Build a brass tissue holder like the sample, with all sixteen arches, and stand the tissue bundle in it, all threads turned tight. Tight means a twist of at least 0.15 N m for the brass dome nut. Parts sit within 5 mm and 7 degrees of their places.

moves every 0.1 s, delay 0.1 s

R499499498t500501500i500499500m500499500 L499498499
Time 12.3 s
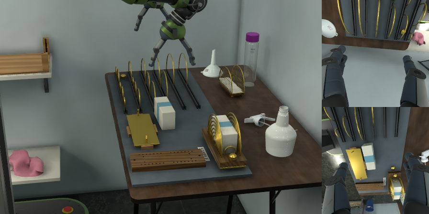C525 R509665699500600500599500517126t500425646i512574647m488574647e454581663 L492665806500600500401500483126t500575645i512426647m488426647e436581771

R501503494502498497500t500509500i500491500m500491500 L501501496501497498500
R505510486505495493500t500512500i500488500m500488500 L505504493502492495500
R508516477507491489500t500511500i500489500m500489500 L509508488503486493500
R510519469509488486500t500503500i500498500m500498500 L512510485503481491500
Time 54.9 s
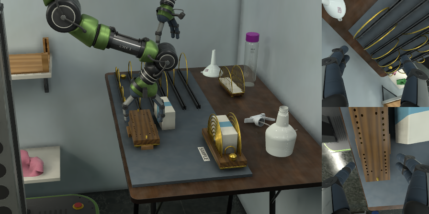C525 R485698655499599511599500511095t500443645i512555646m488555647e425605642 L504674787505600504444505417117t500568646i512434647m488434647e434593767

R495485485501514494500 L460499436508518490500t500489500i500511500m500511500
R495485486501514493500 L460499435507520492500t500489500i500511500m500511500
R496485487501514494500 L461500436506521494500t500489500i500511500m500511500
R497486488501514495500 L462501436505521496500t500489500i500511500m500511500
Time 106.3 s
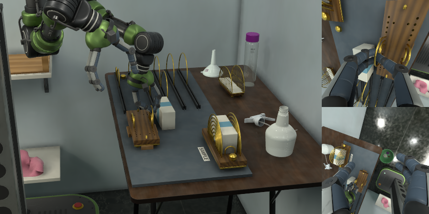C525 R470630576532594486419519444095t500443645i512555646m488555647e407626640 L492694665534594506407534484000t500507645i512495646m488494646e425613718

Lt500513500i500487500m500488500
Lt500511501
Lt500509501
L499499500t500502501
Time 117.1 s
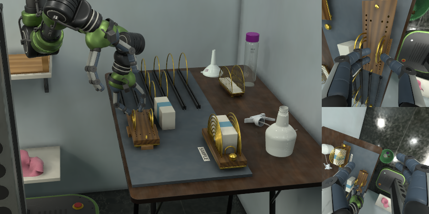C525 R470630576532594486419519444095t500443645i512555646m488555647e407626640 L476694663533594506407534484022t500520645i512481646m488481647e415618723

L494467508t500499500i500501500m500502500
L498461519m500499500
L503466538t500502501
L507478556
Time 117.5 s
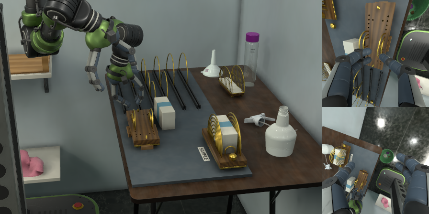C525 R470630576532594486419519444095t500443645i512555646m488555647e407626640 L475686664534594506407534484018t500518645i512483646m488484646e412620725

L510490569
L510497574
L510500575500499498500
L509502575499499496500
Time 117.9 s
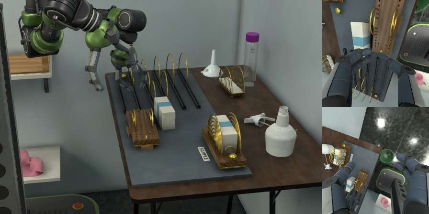C525 R470630576532594486419519444095t500443645i512555646m488555647e407626640 L478680684533594505407534484020t500519645i512482646m488482646e406623736

L509502575498499494500
L509502575498499494500
L510502575500499494500
L510502575501499495500
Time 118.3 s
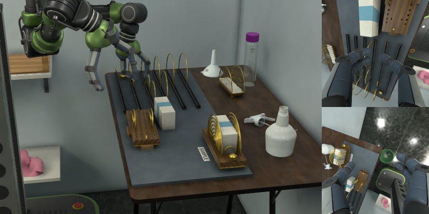C525 R470630576532594486419519444095t500443645i512555646m488555647e407626640 L481681708538593503409538482020t500519645i512482646m488482646e397625745

L510502575502500495500
L510503575
L509506574503501498500
L509512571503501501500
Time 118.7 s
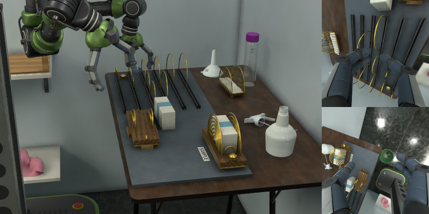C525 R470630576532594486419519444095t500443645i512555646m488555647e407626640 L484682732542591504411542482020t500519645i512482646m488482646e391626748

L507525555503501506500
L506537536502500510500
L504541518501500509500
L501537508
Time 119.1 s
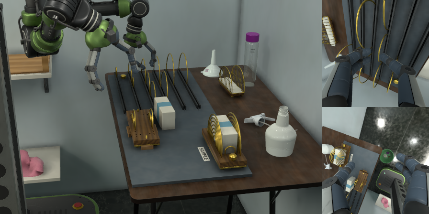C525 R470630576532594486419519444095t500443645i512555646m488555647e407626640 L486688752538592505409539484020t500519645i512482646m488482646e394625749

L499524502
hold
L498504500
hold
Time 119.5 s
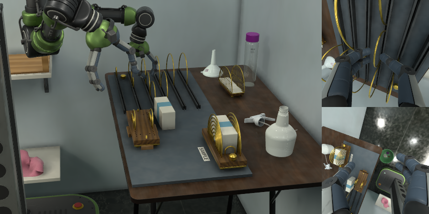C525 R470630576532594486419519444095t500443645i512555646m488555647e407626640 L486698754534594506407534484020t500519645i512482646m488482646e398625749

hold
hold
L500499499t500496500i500504500m500505500
hold
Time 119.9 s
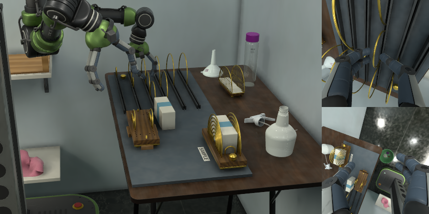C525 R470630576532594486419519444095t500443645i512555646m488555647e407626640 L486699754534594506407534484020t500519645i512482646m488482646e399625749

Lt500495500i500504500
Lt500495500i500504500m500505500
L499500500t500495500i500504500m500505500
Lt500495500i500504500m500505500
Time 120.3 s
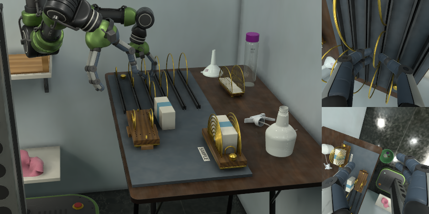C525 R470630576532594486419519444095t500443645i512555646m488555647e407626640 L486698753534594506407534484010t500514645i512487646m488487646e399625749

Lt500495500i500504500m500505500
L499499500t500495500i500504500m500505500
L499496500t500496500i500504500m500504500
L499492500i500504500
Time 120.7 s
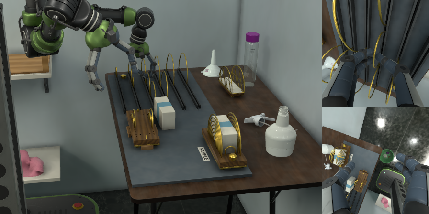C525 R470630576532594486419519444095t500443645i512555646m488555647e407626640 L486699753534594506407534484000t500508645i512491646m488493647e399625749

L499484500t500498499i500502499m500502499
L499475498500500499500t500496498i500502499m500503498
L499464493500500494500m500503499
L499456487500499489500t500497499
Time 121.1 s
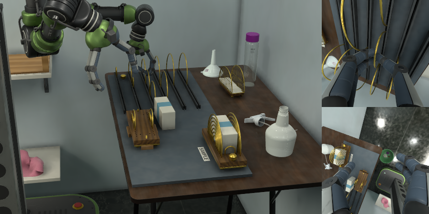C525 R470630576532594486419519444095t500443645i512555646m488555647e407626640 L486694753534594506407534484000t500505645i512494646m488495646e398625749

L499453477499499485500
L498454466498498484500
L499460454496498487500
L500468444495498490500
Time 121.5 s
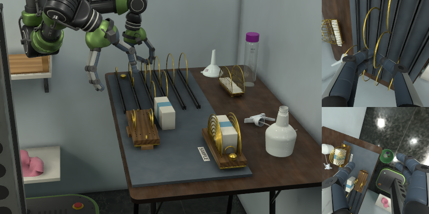C525 R470630576532594486419519444095t500443645i512555646m488555647e407626640 L487680747546588506413547483000t500505645i512494646m488495647e390626749

L502478436494499496500
L502486431495499500500
L502492428496500504500
L502496427497500506500
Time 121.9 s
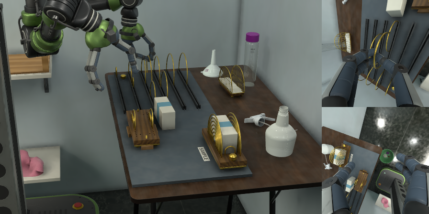C525 R470630576532594486419519444095t500443645i512555646m488555647e407626640 L488671727553585503417552479000t500505645i512494646m488495647e390626749

L502498426498501507500
L502499426500501508500
L502500425502502509500
L502502426503502510500
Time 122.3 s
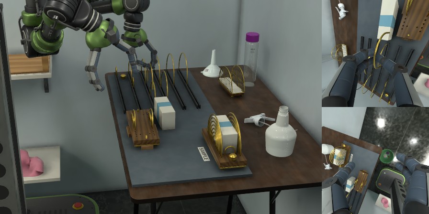C525 R470630576532594486419519444095t500443645i512555646m488555647e407626640 L489671703547588501414546478000t500505645i512494646m488495647e401625743

L502507429504503510500
L502513434505503509500
L501522443504503507500
L500529454
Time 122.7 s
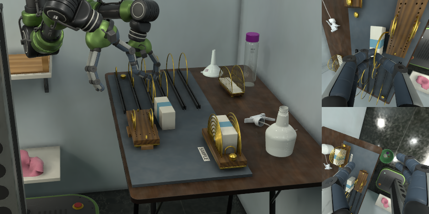C525 R470630576532594486419519444095t500443645i512555646m488555647e407626640 L491673680537593505409537482000t500505645i512494646m488495647e416620730

L499532468
L499532480
L499526489
L499519496
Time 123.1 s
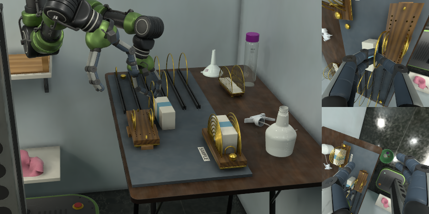C525 R470630575532594486419519444095t500443645i512555646m488555647e407626640 L492683667533594506407534484000t500505645i512494646m488495647e423615721

hold
hold
hold
L499500501
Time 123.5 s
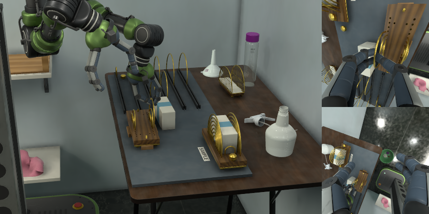C525 R470630576532594486419519444095t500443645i512555646m488555647e407626640 L492688665533594506407534484000t500505645i512494646m488495647e424614719

hold
hold
hold
L498500501
L497500500
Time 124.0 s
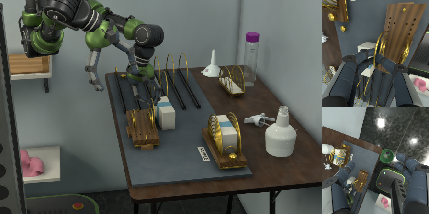C525 R470630576532594486419519444095t500443645i512555646m488555647e407626640 L492688665534594506407534484000t500505645i512494646m488495647e424614720

L496501500
L497501500500501500500
L497503500
L498505500
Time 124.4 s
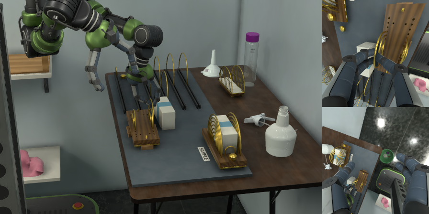C525 R470630576532594486419519444095t500443645i512555646m488555647e407626640 L491689665533594506407534485000t500505645i512494646m488495647e424614720

L498507501
L499507501
L499505501
hold
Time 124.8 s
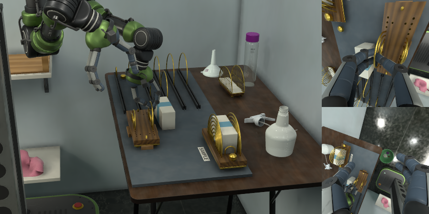C525 R470630576532594486419519444095t500443645i512555646m488555647e407626640 L491691665533594506407534485000t500505645i512494646m488495647e424614719

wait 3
Lt500502499i500498500m500498499
Lt500510501i500491501m500491500
Lt500514501i500488501m500486500
Lt500513501i500489501
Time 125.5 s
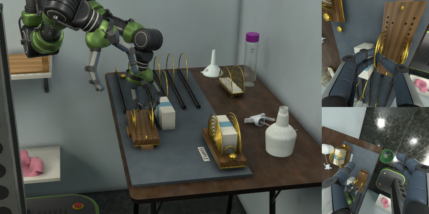C525 R470630576532594486419519444095t500443645i512555646m488555647e407626640 L491692665533594506407534485000t500508645i512492646m488493646e424614719

hold
Li500497500
hold
hold
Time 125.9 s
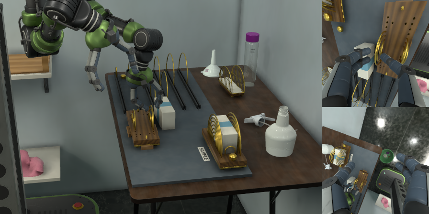C525 R470630576532594486419519444095t500443645i512555646m488555647e407626640 L491692665533594506407534485022t500520646i512481647m488481646e424614719

hold
L496490500t500499500i500501500m500501500
L493479501
L492465506
L493458514
L492464533
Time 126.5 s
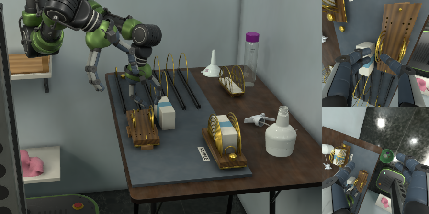C525 R470630576532594486419519444095t500443645i512555646m488555647e407626640 L490686665534594505407534485021t500520646i512482647m488482646e422615721

L490475551
L488488566499499498500
L487496572497498495500
L486500574497498494500
